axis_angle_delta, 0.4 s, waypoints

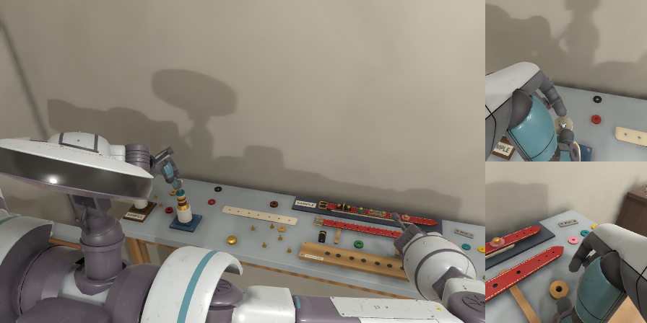R 761 -625 841, 38 21 -90, 50 -87 0, 29, tips 24 24 133, 24 92 135, 9 54 92. L 746 204 1017, 19 -38 -91, -86 -50 3, 13, tips 24 -34 134, 26 -79 136, 9 -55 79. Camera -344 -437 1934, 78 28 -57, 29 -95 -7

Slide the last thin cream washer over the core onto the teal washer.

right position: 0.1 0.0 0.0; rotation: 0.08 -0.24 0.97 0.8; gripper: 2.9; thumb: 0.0 0.0 0.0; index: 0.0 0.0 0.0; middle: 0.0 0.0 -0.2
left position: 0.0 0.0 -3.9; rotation: -0.03 -1.00 0.09 0.1; gripper: 0.0; thumb: 0.1 -0.4 -0.2; index: 0.1 0.6 -0.2; middle: 0.0 0.1 0.1
